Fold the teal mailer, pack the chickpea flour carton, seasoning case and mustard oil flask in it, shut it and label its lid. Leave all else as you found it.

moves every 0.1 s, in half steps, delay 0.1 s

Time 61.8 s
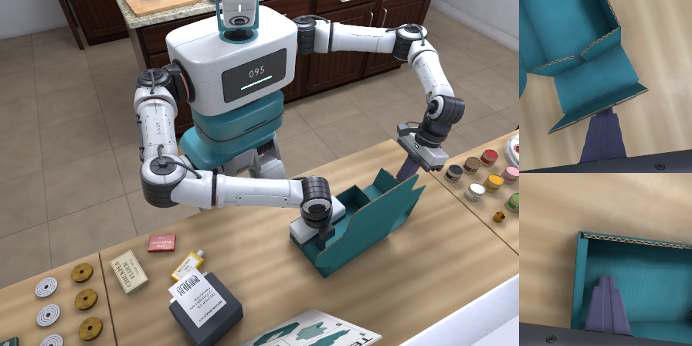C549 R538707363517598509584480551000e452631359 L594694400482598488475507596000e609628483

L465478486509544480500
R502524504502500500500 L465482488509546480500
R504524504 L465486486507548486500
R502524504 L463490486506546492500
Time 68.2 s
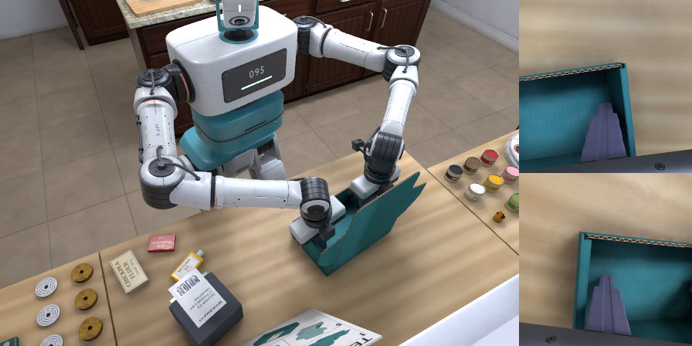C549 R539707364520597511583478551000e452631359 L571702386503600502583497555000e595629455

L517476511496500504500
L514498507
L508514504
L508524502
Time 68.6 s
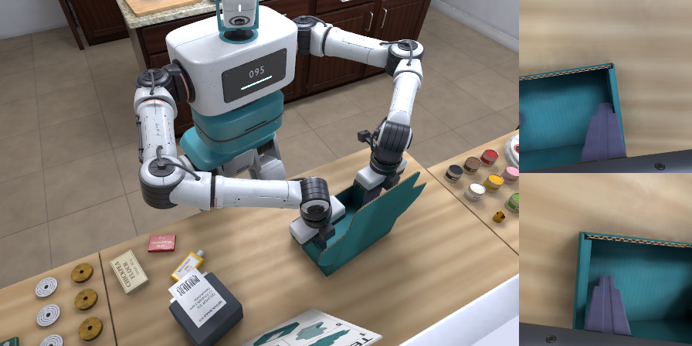C549 R539707364520597511583478551000e451631359 L572699387500600499583500555000e598627458

L508532502
L508538504
L508544504
L508544504
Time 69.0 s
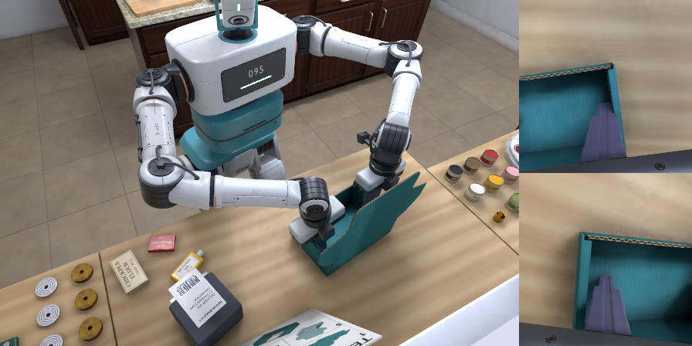C549 R539707364520597510583477551000e452631359 L572700387500600499583500555000e598628458

hold
hold
hold
hold
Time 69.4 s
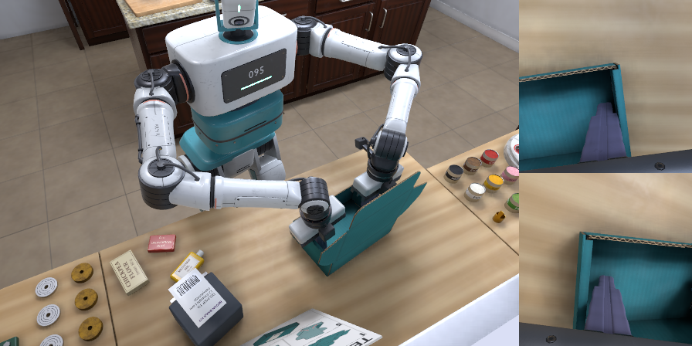C549 R539707364520597511583477551000e451631359 L572704387501600500584500555000e597629457

hold
R492524496 L502508500
L494498494502498498500
L494472492
R494524498 L498450496
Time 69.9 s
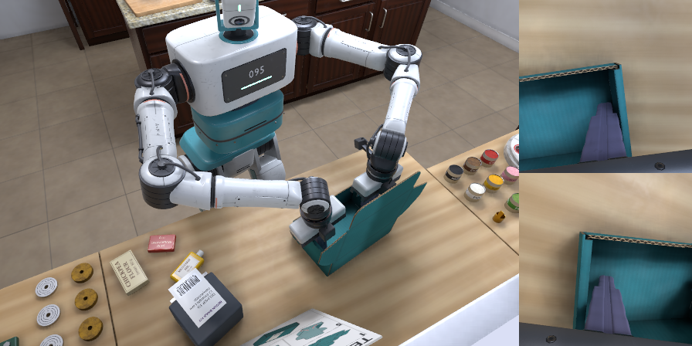C549 R539707364520597511583478551000e452631359 L572704387502600501583498555000e596629456

L508462504500500502500
L514488509
hold
hold
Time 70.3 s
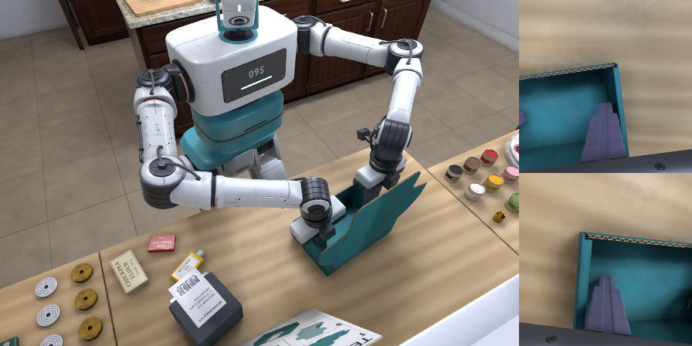C549 R539707364519597511583478551000e452631359 L572696387501600500583499555000e597626458

hold
hold
L506510500
L506516502
L510518503
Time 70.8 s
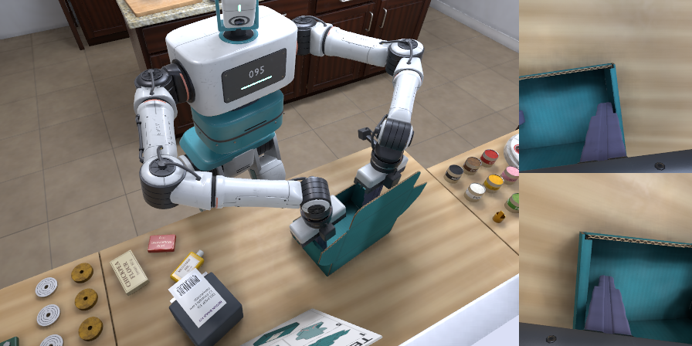C549 R539707364519598511583478551000e452631359 L572696388500600500583500555000e597626458

L512516505
L512514505502500500500
hold
hold
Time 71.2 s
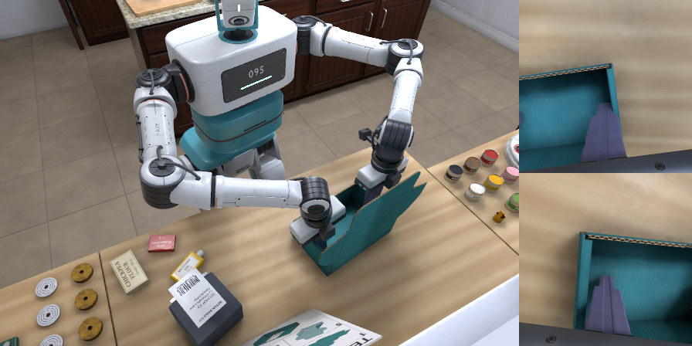C549 R539707364520597511583478551000e452631359 L573697388500600500584500555000e598627459

L510522503
L510530503
L510536505
L510538505
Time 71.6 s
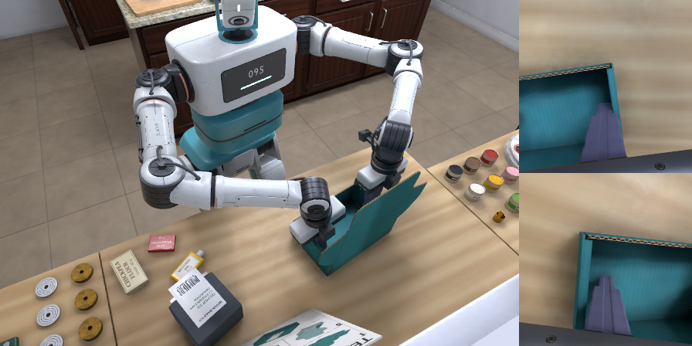C549 R539707364520597511583478551000e452631359 L573699388500600500584500555000e598627459

L510542505
L510544505
L510544505
hold
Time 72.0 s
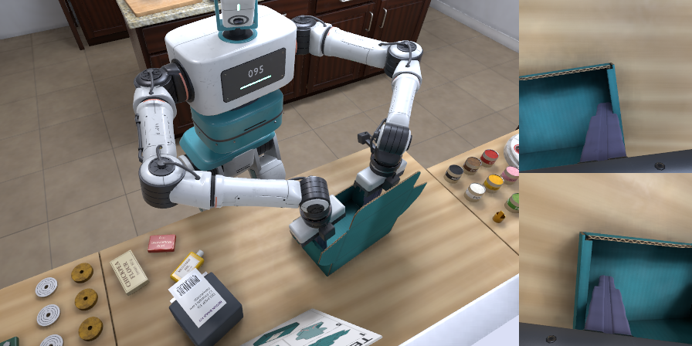C549 R539707364520597510583478551000e452631359 L573700388501600499584500555000e598628458

hold
hold
hold
hold
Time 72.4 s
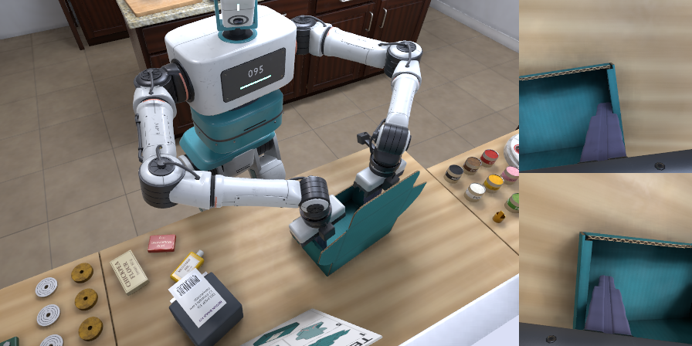C549 R539707364520597510583477551000e452631359 L573700388501600500584499555000e598628458

hold
R494518498 L508540506
R498488498500496506500 L504524502
R500452498500494506500 L498504498
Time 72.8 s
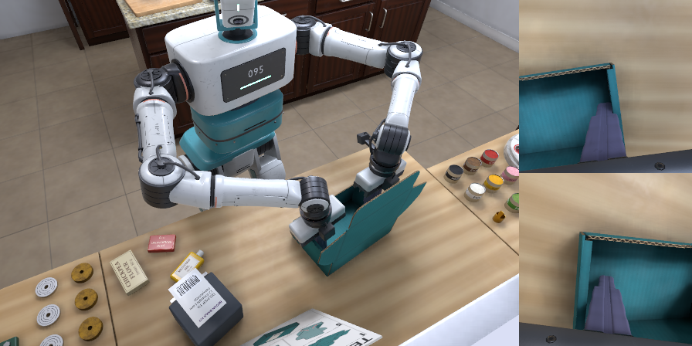C549 R539707364520597510583478551000e452631359 L573700388502600500584499555000e598628458

R498422492500494502500 L494472494500500502500
R485414489e488452501 L490440493
R477416485 L494420498e496456502
R477424485 L504422504
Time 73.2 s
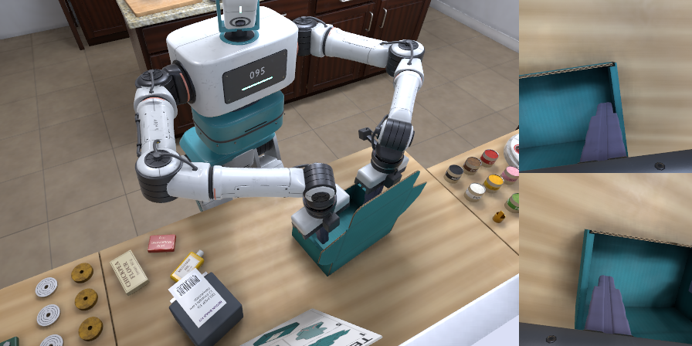C549 R538693363518598511582479554000e451624359 L572694387501600500583499555000e597625458

R488454491 L508452504
hold
R500502500
hold
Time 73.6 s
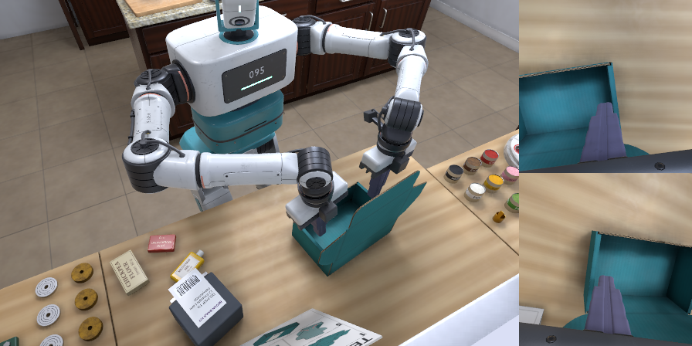C549 R535682361517598511582479554000e448619359 L573683387500600500584500555000e597619458

hold
hold
R498502500 L500502502
hold
hold
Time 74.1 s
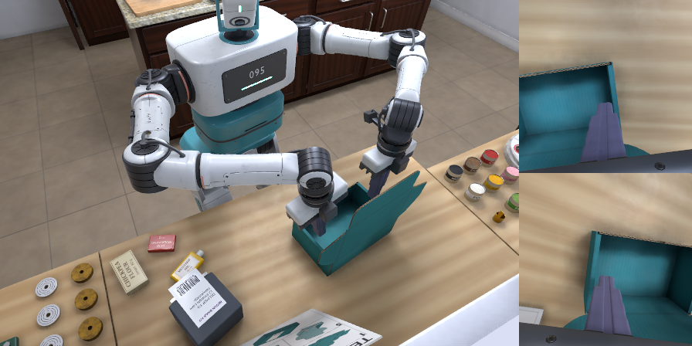C549 R535682361517598511582479554000e448619359 L573683388500600500584500555000e597619458

hold
R466502496502526502540 L513500513500488502540
R432502493504550504540 L527500525500474502500
R417500492502560506540 L531500528500470500500
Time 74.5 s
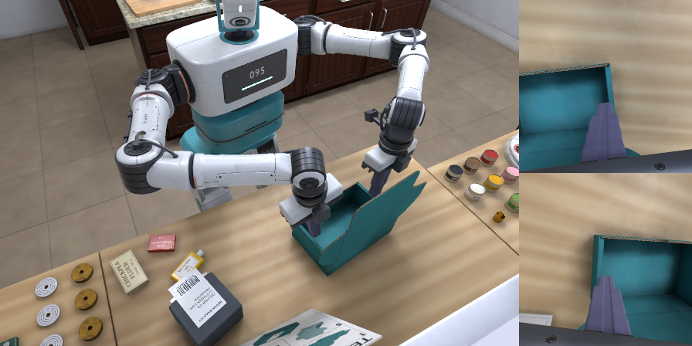C549 R529682360518598510588480542001e445619359 L575683390500600500580500560000e598619460

R417500490502560508540 L531500528500470500500
R419502490504560508540 L533502528500470500500
R419502490504560508532 L533502528500472500500
R419500490504560508500 L531500528502472500500
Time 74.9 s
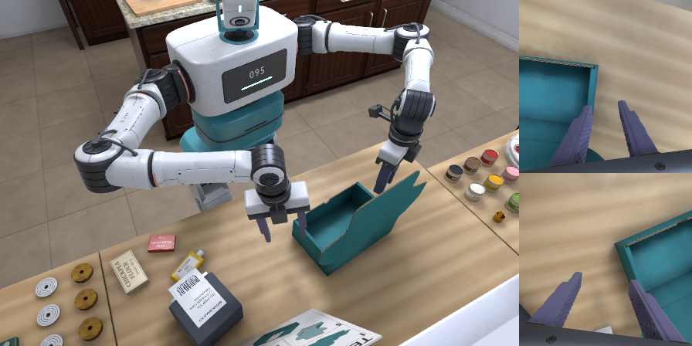C549 R512682358517599504599484499083e427617358 L582683396500600500564500577040e602619467

R419500492504560506500e431492516 L531500528502470500500
R421502492504560506500 L531500528500470500500
R421502490504560508500 L531498526500470500500
R419502490504560508500 L531498520500472500500
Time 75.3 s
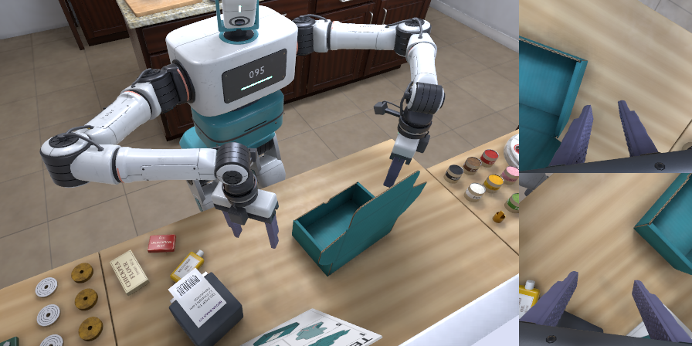C549 R494683356513599500588488455084e412617362 L589683402500600500545500589040e605620474

R419500490504560508500 L531496516500472500500
R419500490504558508500 L531494514500470498500
R419500490504558508500 L531492510502470500500
R419502492502560508500 L528490507502472500500
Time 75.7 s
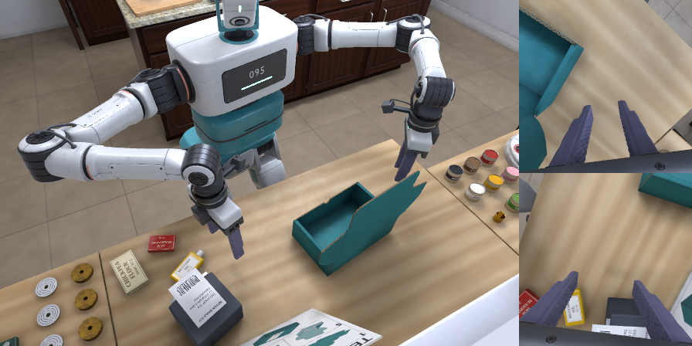C549 R476682354508600498560494420084e398619367 L596682405500600500524500597040e607620479

R419502492502560508500 L528486503500472500500
R419500490504560508500 L528484497500472500500
R419500490504560508500 L528482493500470500500
R421502490502558508500 L525482489500470498500
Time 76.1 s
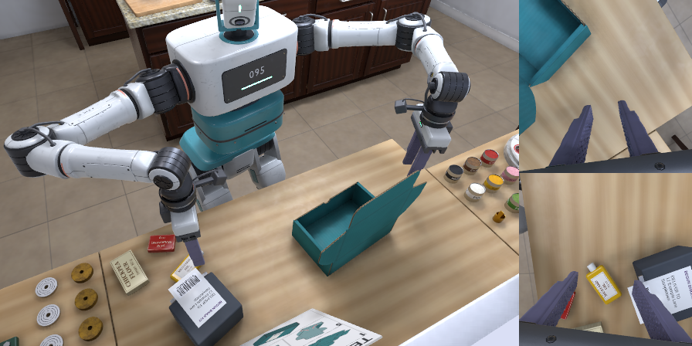C549 R458683352502600499518498402084e387623374 L602678405499600500503500600040e607619480

R421502490502558506500 L525480485500472498500
R419500490504560506500 L525478481500472500500
R419500490504560508500 L525476479500470500500e489484479
R419502490502558508500 L525476479500470498500e487480477
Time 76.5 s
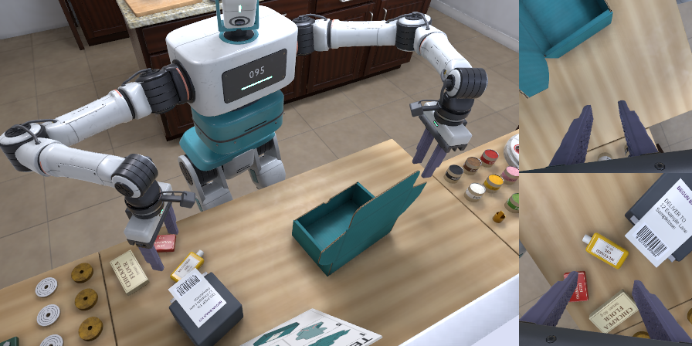C549 R441683350498600502473501404084e377628382 L608674402499600500480500598040e606617477

R419502490502558508500 L525474477500472498500
R419504490504560508500 L525474477500472500500
R423514492504558508500 L525474475498470500500
R440542493502544506500 L525476475500470500500
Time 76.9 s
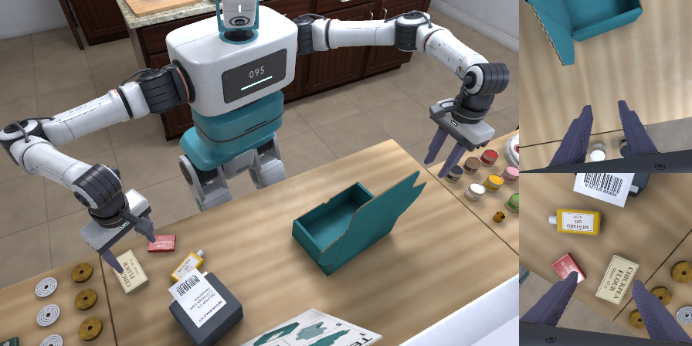C549 R423684348495600506433501425084e371632390 L613668397499600500459499591040e602613471

R460562494500528504500e487520525 L523478477500474498500
R480546497500514502500 L513486485500484498500
hold
R500500500 L502500502
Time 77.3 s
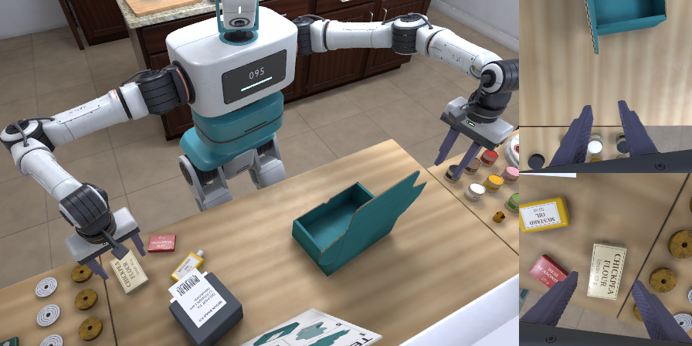C549 R416693347494599508420500439084e368636395 L617664393500600500445499583040e598612464

hold
hold
hold
L500500500
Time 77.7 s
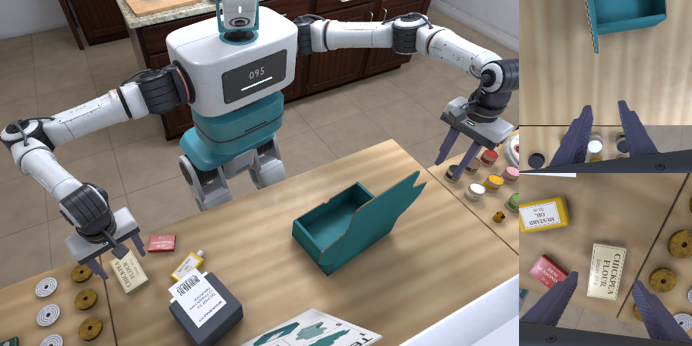C549 R416693347494599508421500439084e368636395 L617664393500600500445500584040e598612464

R502498500
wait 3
R500522498
R500544496
R498552498
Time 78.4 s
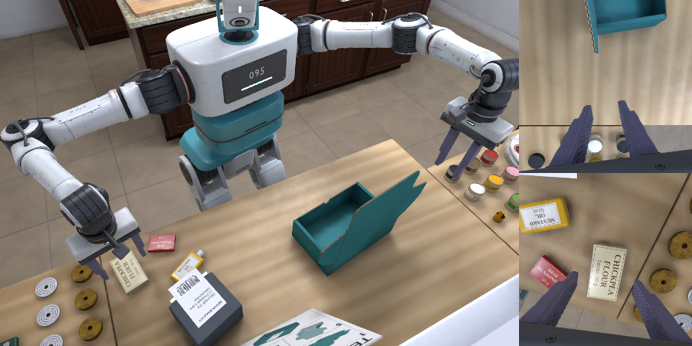C549 R416695347494600508421500439084e368636395 L617664393500600500445500584040e598612464

R498546500
R498538502
R498528502
R498514502
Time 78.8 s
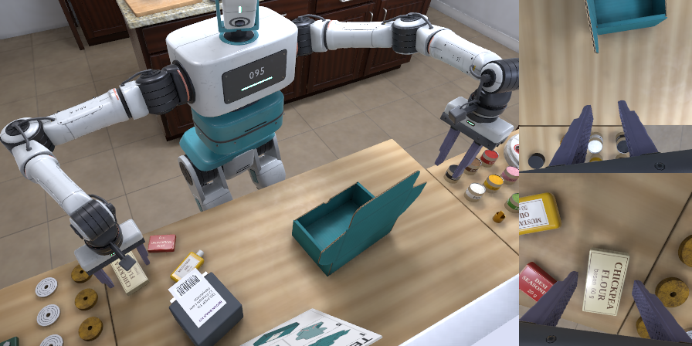C549 R416705347494599508421500439084e367636395 L617664393500600500445500584040e598612464

hold
R500500500
hold
R500500500500500500470
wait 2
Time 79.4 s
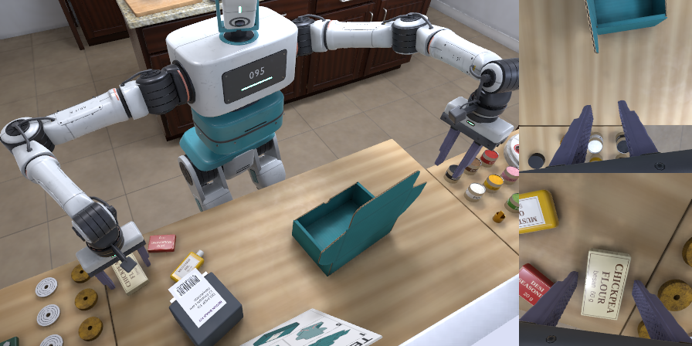C549 R415707347494600508421500439084e367636396 L617664393500600500445500584040e598612464

hold
hold
hold
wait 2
R500470500
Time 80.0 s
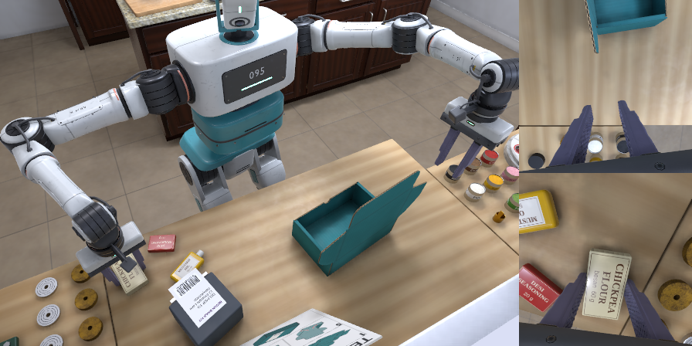C549 R415706347494600508421500439057e367636396 L617664393500600500445500584040e598612464

R500438500
R502416500
R506408502500496502500
R532416506502480502500
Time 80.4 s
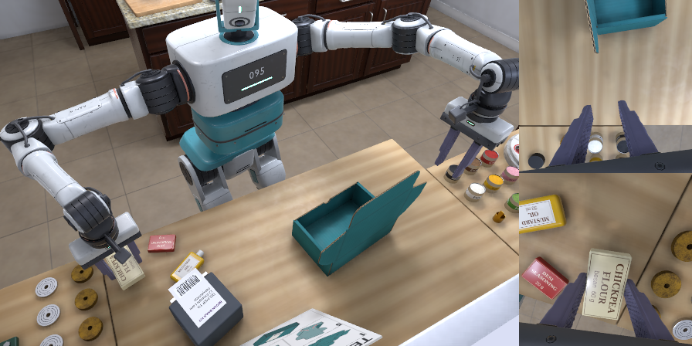C549 R415695347494600508421500439057e367635396 L617664393500600500445500584040e598612464

R565434513502462500500
R589462518500448500500
R601484521500440500500e547466444
R605496523500438500500e555458443
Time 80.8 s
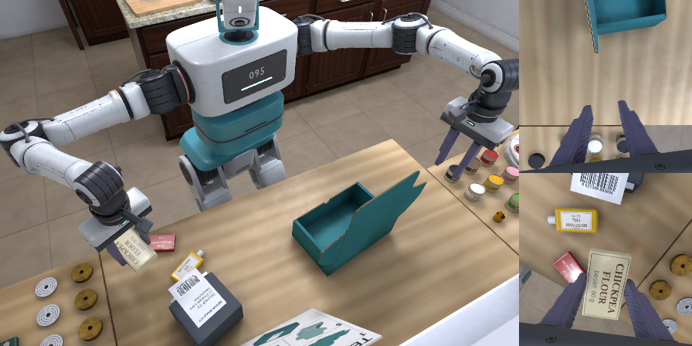C549 R428681350492599506439500421057e373631387 L617664393500600500445500584040e598612464

R607500525500438500500e561456443
R607502523500436500500
R607502523502436498500
R605500523502438498500
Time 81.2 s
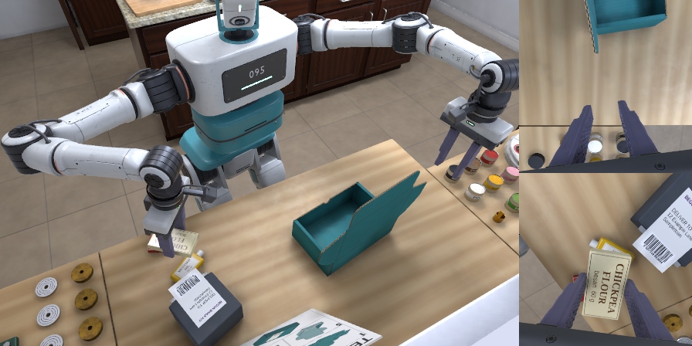C549 R451680355489599501482499402057e387622374 L617664393500600500445500584040e599611464

R605498523502438498500
R607500523500436498500e592470463
R607500521500436498500e597474469
R607500521500438498500e597482475
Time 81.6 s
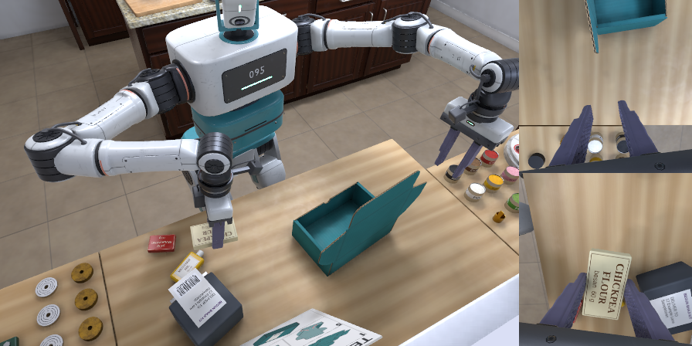C549 R474680359490599497530500405057e406615364 L617664393500600500445500584040e598611464

R607500523500438498500e599484483
R605500523500438498500e596490489
R605498523500438498500e596494495
R605500521500436500500e596496501
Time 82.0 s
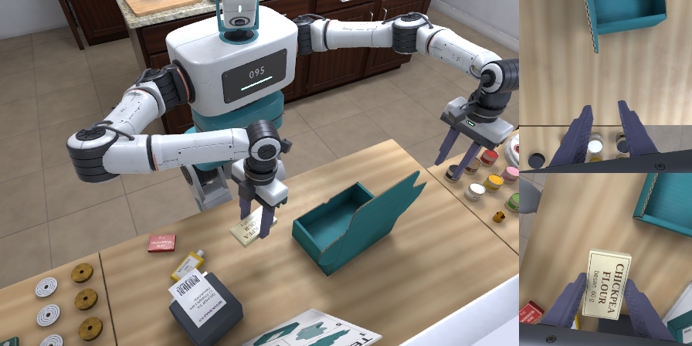C549 R498680364492599492571500429057e429612360 L617664393500600500445500584040e598611464

R607500521500436498500e594500507
R607500523500436498500e591504513
R605498523500436498500e589504520
R605498523500438498500
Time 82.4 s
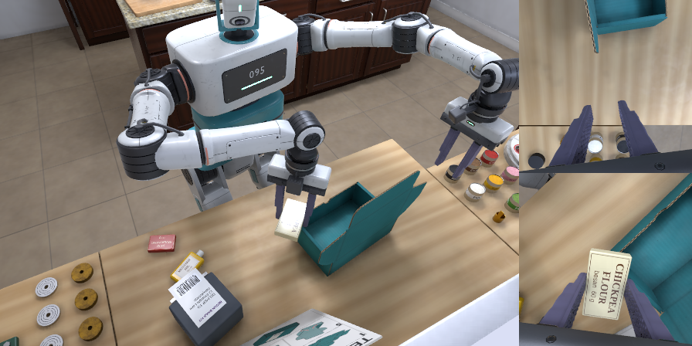C549 R521680369496599490596500471057e450612361 L617664393500600500445500584040e598611464

R605500521500438498500
R605500521500436498500
R605500521500436498500
R605504521498438498500
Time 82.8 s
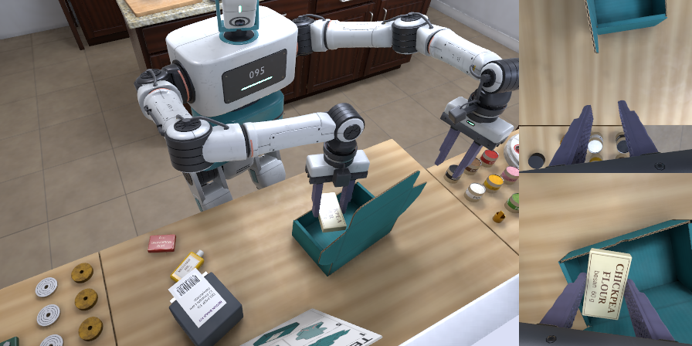C549 R544680374501600490598500518057e469614367 L617664393500600500445500584040e598612464

R595506519498444498500
R559504511500464498500
hold
hold
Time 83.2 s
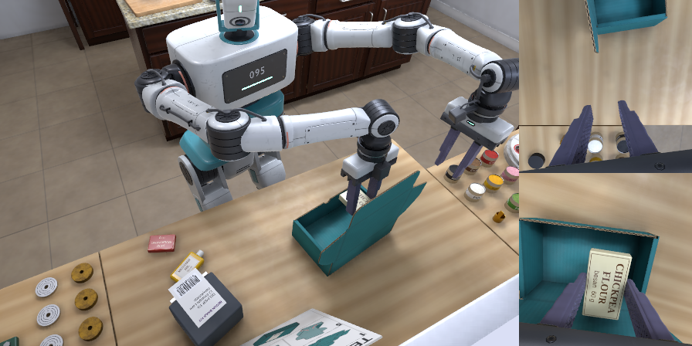C549 R563681378505600492584500555057e485617377 L617664393500600500445500584040e598612464

hold
R500530498
R500562498
R498576498
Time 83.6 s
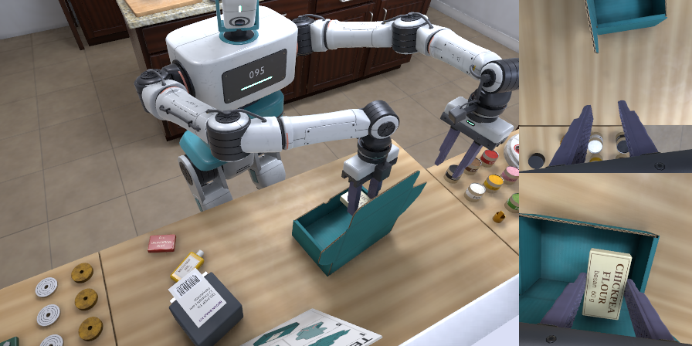C549 R564684378506599492584499555057e484618377 L617664393500600500445500584040e598612464

R500570500
R500564500
R500556502
R500540500
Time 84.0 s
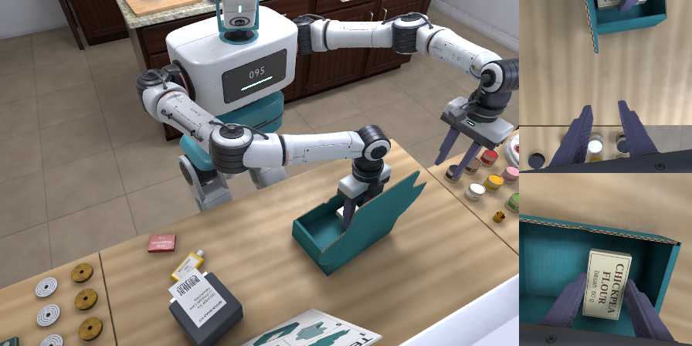C549 R563699378506599492584500555057e485626376 L617664393500600500445500584040e598612464

R500526500
R500512498498500500500
hold
R500500500
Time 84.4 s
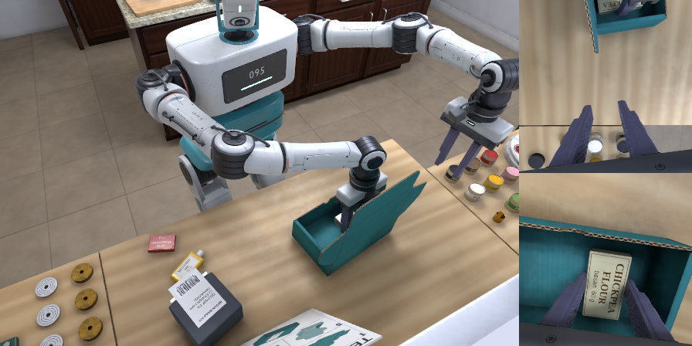C549 R563706378506599491584500555057e485630376 L617664393500600500445500584040e598612464

hold
R500500500500500500521
hold
hold
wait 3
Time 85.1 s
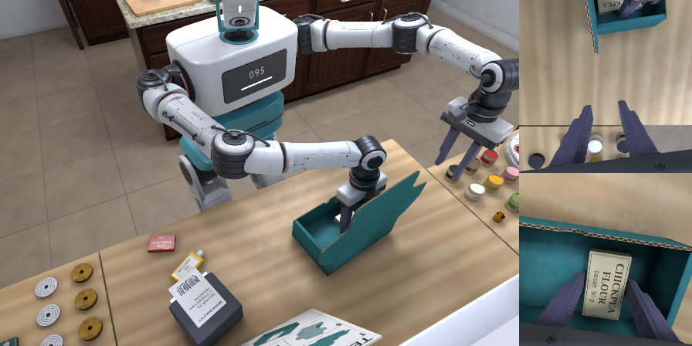C549 R563706378506599491584500555075e485630376 L617664393500600500445500584040e598612464

R500494500
R500458500
R498418500500502500500
R482404499500508500500
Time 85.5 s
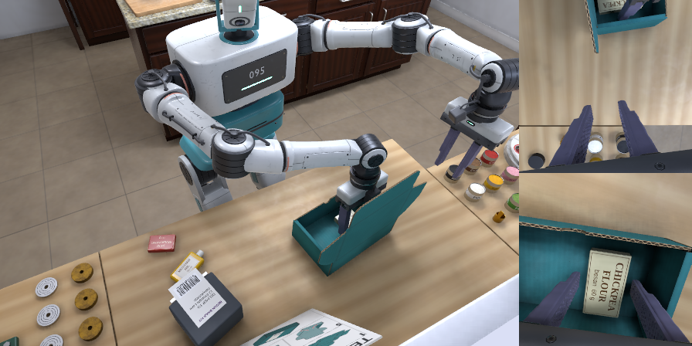C549 R563702378506599491584500555078e485628376 L617664393500600500445500584040e598612464

R462414498500518500500
R436442495500532500500
R412468492500542502500
R399486491502546502500e422474460
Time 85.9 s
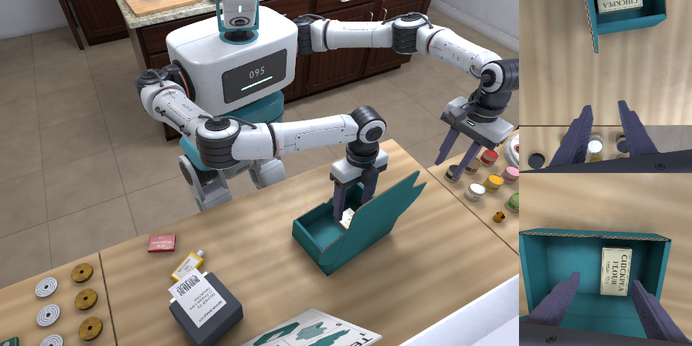C549 R555684377505599490590500543078e478618371 L617664393500600500445500584040e598612464

R397496491502548502500
R398502493502548502500
R398502493502548502500
R397502491500550502500
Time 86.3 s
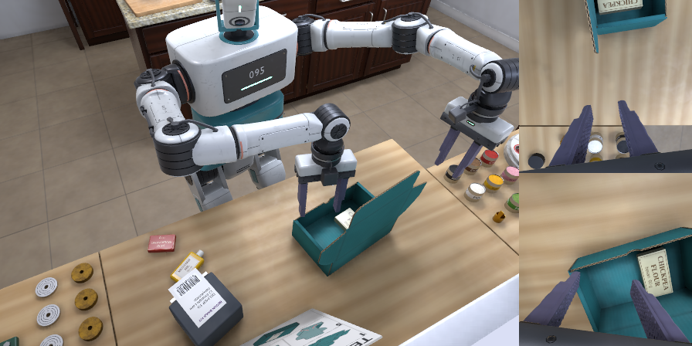C549 R533682375502599489600499509078e460613363 L617664393500600500445500584040e598612464

R397502491500550502500
R398502493500548502500
R398502493502548502500
R398500493502548502500
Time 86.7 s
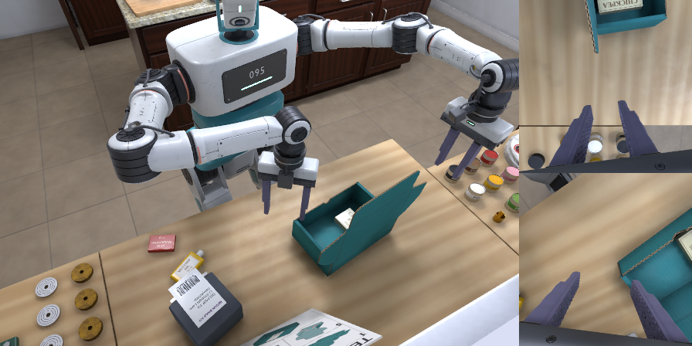C549 R511683374498599489596499472078e441613359 L617664393500600500445500584040e598612464

R397500491502548502500e406500505
R397500491500548502500e404502511
R400500493500550502500e405508517
R400502493500548502500e403518523
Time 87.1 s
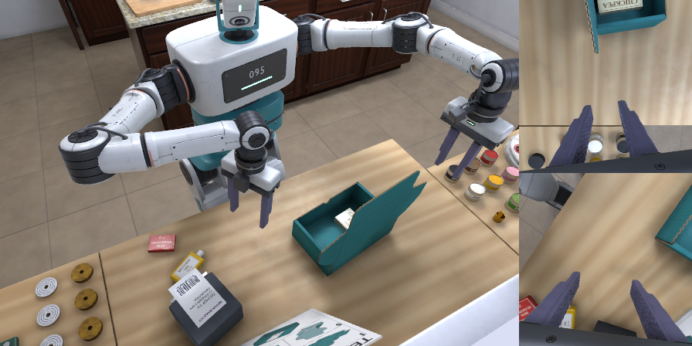C549 R489682372494599491580499439078e419613360 L617664393500600500445500584040e598611464

R399500491500548502500e401522531
R397500491500548502500e402526539
R398500493502548502500e402528549
R400500493500548502500
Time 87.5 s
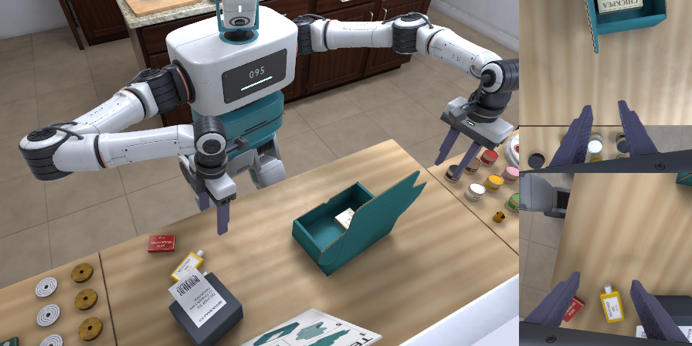C549 R466683371492599494552499415078e397618368 L617664393500600500445500584040e598611464

R400500493500548502500
R399504491500548502500
R403514491500546502500
R425540492500534502500
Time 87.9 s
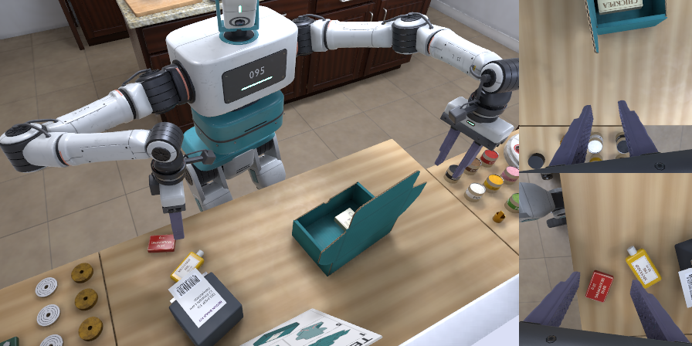C549 R444683369490600498518500402078e377627382 L617664393500600500445500584040e598612464

R454562494500522502500
R478546497
hold
R500500500
